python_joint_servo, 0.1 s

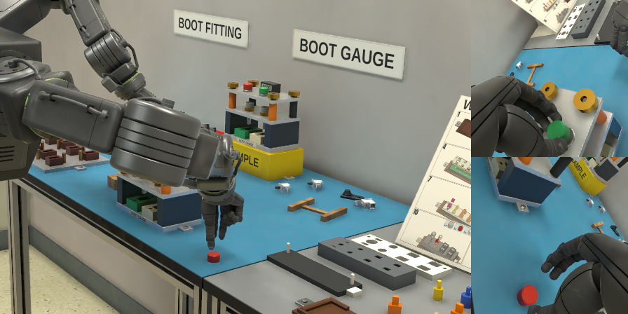R joints 106 84 -127 132 71 -37 9, 392 -245 43, 0 0 -100, 72 69 0, 38, tips 12 14 104, 20 65 105, 6 65 106, -8 34 55, -18 33 50. L joints 121 24 -115 131 64 -54 92, 396 -22 153, -3 -5 -100, -88 48 1, 15, tips 13 -25 104, 21 -53 106, 5 -52 105, -9 -36 48, -18 -35 43. Torso joints 652. Base. Camera -308 -1333 549, 54 80 -27, 83 -55 4
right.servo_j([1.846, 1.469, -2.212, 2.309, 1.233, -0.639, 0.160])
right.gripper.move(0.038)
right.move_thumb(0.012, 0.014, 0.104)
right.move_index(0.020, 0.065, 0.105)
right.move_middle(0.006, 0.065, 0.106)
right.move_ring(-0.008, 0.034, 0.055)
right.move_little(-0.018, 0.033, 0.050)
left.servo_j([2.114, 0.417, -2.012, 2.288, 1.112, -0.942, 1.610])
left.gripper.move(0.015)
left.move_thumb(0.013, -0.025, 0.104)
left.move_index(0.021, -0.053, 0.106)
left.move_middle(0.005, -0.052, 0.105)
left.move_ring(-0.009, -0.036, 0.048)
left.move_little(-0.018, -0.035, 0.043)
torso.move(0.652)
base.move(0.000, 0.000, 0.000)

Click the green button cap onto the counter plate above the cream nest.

right.gripper.move(0.039)
right.move_thumb(0.011, 0.014, 0.104)
right.move_middle(0.005, 0.066, 0.106)
right.move_little(-0.017, 0.033, 0.050)
left.servo_j([2.104, 0.414, -2.016, 2.286, 1.098, -0.943, 1.615])
left.gripper.move(0.000)
left.move_thumb(0.015, -0.045, 0.097)
left.move_index(0.018, -0.041, 0.102)
left.move_middle(0.005, -0.043, 0.101)
left.move_ring(-0.009, -0.036, 0.047)
